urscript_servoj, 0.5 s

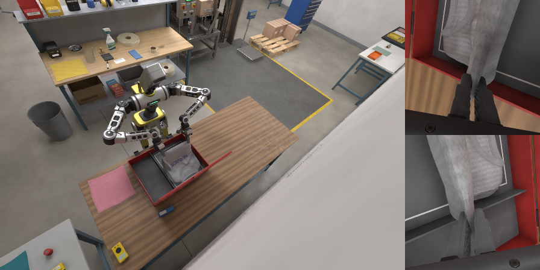R joints 96 44 -103 120 -119 70 -9, 467 -127 189, 48 8 -87, 87 1 49, 7. L joints 105 38 -113 120 -117 66 0, 464 113 189, 49 -7 -87, -87 -1 -49, 7. Torso joints 467. Base. Camera 1145 -475 1512, -40 44 -80, 60 79 13
servoj([1.6723, 0.7643, -1.7927, 2.0975, -2.0825, 1.2266, -0.1508]) # right
rq_move(239) # right
servoj([1.8302, 0.6698, -1.9713, 2.0932, -2.0483, 1.1434, -0.0071]) # left
rq_move(238) # left
set_torso([0.467])
set_base([0.000, 0.000, 0.0000])

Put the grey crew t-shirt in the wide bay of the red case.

servoj([1.5745, 0.7770, -1.8461, 2.1923, -2.1989, 1.2382, -0.0402]) # right
rq_move(243) # right
servoj([1.7304, 0.6807, -2.0162, 2.1853, -2.1619, 1.1519, 0.1053]) # left
rq_move(239) # left
